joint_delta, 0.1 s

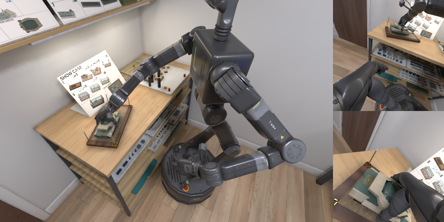R joints 59 7 -78 67 23 -75 78, 569 -6 59, -1 0 -100, 97 -22 -1, 96, tips 15 -12 123, 20 104 125, 4 100 126, -13 102 122, -28 98 106. L joints -50 26 27 123 86 -63 -6, 154 259 54, -21 -73 -66, -97 9 21, 96, tips 15 12 123, 21 -106 124, 4 -106 125, -13 -107 122, -28 -104 102. Torso joints 395. Base. Camera 304 679 804, -9 -71 -70, -99 12 1

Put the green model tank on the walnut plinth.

R497498500495498504500488t499527504i500487503m500491501r501494500l500501500 B500500500
